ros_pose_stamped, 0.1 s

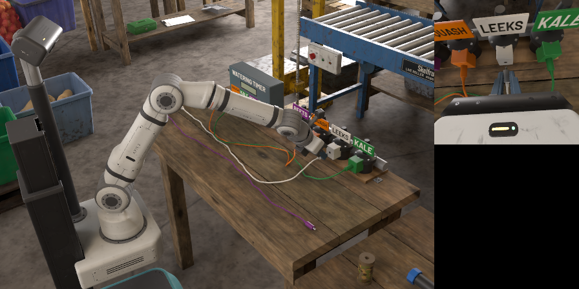R 711 -226 899, 62 8 -78, 13 -99 0, 12. Base. Camera -128 -1329 1834, 33 77 -54, 90 -43 -7
pose: {position: {x: 0.7106, y: -0.2261, z: 0.8991}, orientation: {x: -0.942, y: -0.061, z: -0.330, w: 0.020}}
gripper: {position: 0.0122}
base: {forward: 0.0000, left: 0.0000, turn_left: 0.000}

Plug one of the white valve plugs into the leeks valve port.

pose: {position: {x: 0.7156, y: -0.2252, z: 0.8998}, orientation: {x: -0.942, y: -0.061, z: -0.331, w: 0.020}}
gripper: {position: 0.0000}
base: {forward: 0.0001, left: 0.0000, turn_left: 0.000}
